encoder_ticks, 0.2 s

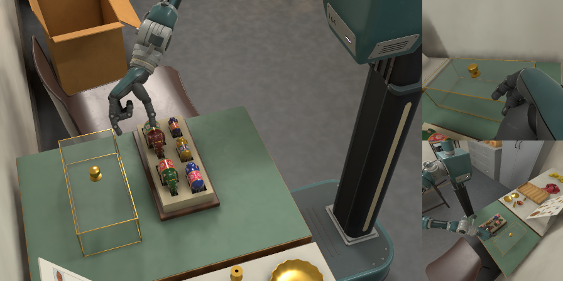R joints 70 52 -96 100 58 -13 79, 578 -36 125, -2 76 -65, 100 5 2, 45, tips 15 4 125, 15 84 125, 6 44 74, -10 40 66, -21 39 59. Torso joints 703. Base. Camera 695 889 1079, -21 -64 -74, -95 32 0
2848,2637,961,3184,2707,1904,2945,45,15,4,125,15,84,125,6,44,74,-10,40,66,-21,39,59,703,0,0,2048

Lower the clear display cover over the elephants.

2963,2591,841,3138,2828,1937,2889,34,15,12,124,15,73,125,6,44,74,-10,41,66,-21,39,58,703,0,0,2048
